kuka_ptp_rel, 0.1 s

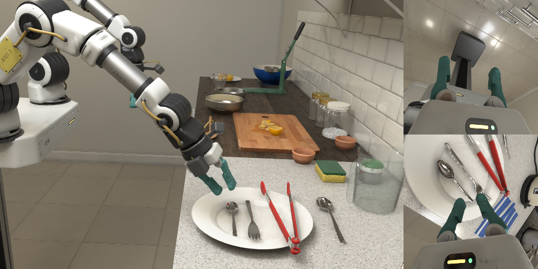R joints 30 43 16 87 6 18 -96, 622 -324 101, 58 1 -82, 77 -35 54, 20. L joints -18 -3 -4 129 0 54 23, 351 110 172, 0 0 -100, 17 -98 0, 72. Torso joints 709. Camera 576 -1096 470, -1 95 -31, 100 2 4

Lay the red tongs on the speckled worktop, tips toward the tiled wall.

R: PTP_REL {A1 2.26, A2 6.48, A3 4.86, A4 -7.47, A5 -2.25, A6 1.44, A7 -7.85}
